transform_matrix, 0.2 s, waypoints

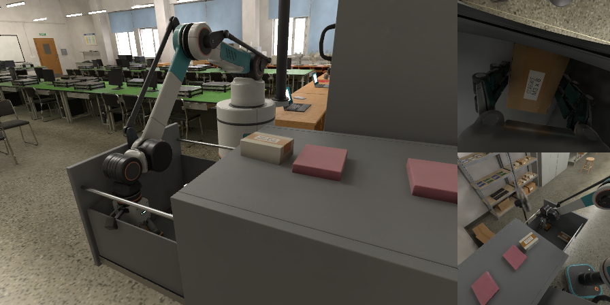R 555 -539 32, -1 1 -100, -70 -71 0, 96. Camera 1213 -449 569, -89 26 -38, 29 96 -3
matrix: 0.710 -0.704 -0.010 0.555 -0.704 -0.710 0.011 -0.539 -0.015 -0.001 -1.000 0.032; gripper: 0.096

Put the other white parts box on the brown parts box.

matrix: 0.710 -0.704 -0.010 0.556 -0.704 -0.710 0.011 -0.540 -0.014 -0.001 -1.000 0.033
